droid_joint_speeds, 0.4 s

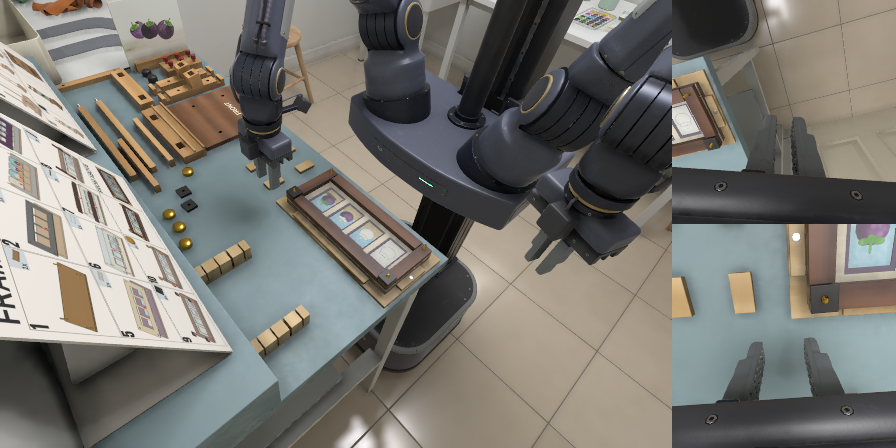R joints -8 38 -1 111 -32 38 33, 429 -158 78, 0 0 -100, -1 100 0, 35. L joints 30 -4 13 123 -22 56 -25, 305 329 215, 1 0 -100, 35 94 0, 13. Torso joints 538. Base. Camera 742 344 634, -47 -44 -77, -74 67 7

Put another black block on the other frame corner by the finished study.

[0.49, 0.14, 0.13, -0.60, 0.08, 0.29, -0.57, 0.68, 0.00, -0.01, 0.00, 0.00, 0.00, 0.00, 0.00, 0.89, -0.001, 0.000, 0.000, 0.000]
